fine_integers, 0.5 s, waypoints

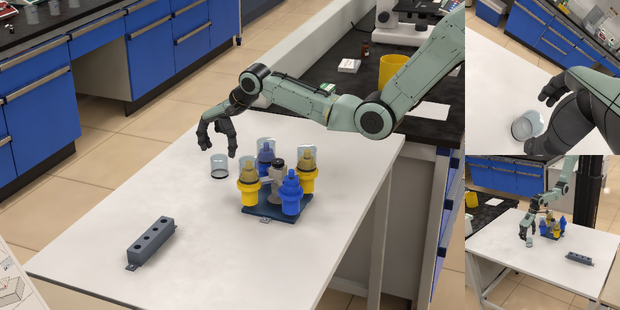R 739 207 920, 0 0 -100, 99 17 0, 74, tips 20 9 149, 31 102 150, 8 102 150, -13 48 80. Base. Camera -545 1249 1755, 68 -58 -46, -66 -75 -3
73900,20713,92004,-20205,-24044,21,7353,1961,947,14882,3118,10201,15013,821,10218,15020,-1322,4810,7956,0,0,0

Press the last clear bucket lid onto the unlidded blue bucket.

73845,20768,88466,-20221,-24058,-15,5207,1967,2149,14883,3117,8981,15014,819,8963,15024,-1322,4808,7966,0,0,0
